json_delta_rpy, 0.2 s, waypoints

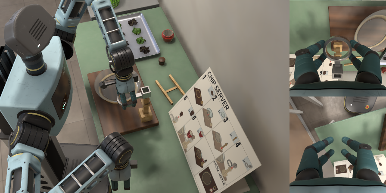R 362 -300 200, 0 1 -100, -12 99 1, 18, tips 19 -17 131, 19 17 131, -19 17 131, -19 -17 131. L 347 18 203, 2 0 -100, -36 93 -1, 55, tips 20 35 130, 19 -36 131, -19 -36 131, -19 35 131. Base. Camera 455 -683 1200, -3 58 -81, 100 6 1

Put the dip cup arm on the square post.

{"right": {"position": {"x": -0.2, "y": -0.2, "z": 0.1}, "rotation": {"roll": 0.0, "pitch": -0.1, "yaw": 0.0}, "thumb": {"thumb_x": 0.0, "thumb_y": -0.4, "thumb_z": -0.1}, "middle": {"middle_x": 0.0, "middle_y": -0.3, "middle_z": -0.3}, "ring": {"ring_x": 0.0, "ring_y": 0.6, "ring_z": 0.1}}, "left": {"position": {"x": 0.1, "y": -0.2, "z": -14.4}, "rotation": {"roll": 0.0, "pitch": -0.5, "yaw": -0.1}, "grip": 0.36, "thumb": {"thumb_x": -0.8, "thumb_y": -31.5, "thumb_z": -9.5}, "index": {"index_x": 2.0, "index_y": 48.0, "index_z": -21.0}, "middle": {"middle_x": 2.0, "middle_y": 47.0, "middle_z": -21.0}, "ring": {"ring_x": 2.0, "ring_y": -45.0, "ring_z": -19.0}}, "base": {"forward": -0.1, "left": -0.1, "turn_left": 0.0}}
